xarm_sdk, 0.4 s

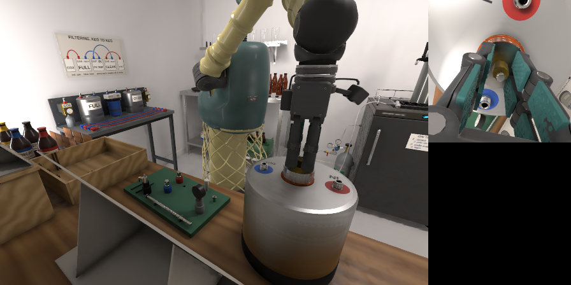R 857 -248 1043, 1 0 -100, 69 -72 0, 23. Camera 1137 -520 1219, -88 28 -38, 31 95 -1
arm.set_servo_cartesian([857.0, -247.8, 1042.8, 179.7, -0.3, 43.8])
arm.set_gripper_position(177)

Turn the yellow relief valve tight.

arm.set_servo_cartesian([857.4, -249.0, 1044.0, 179.6, -0.1, 90.7])
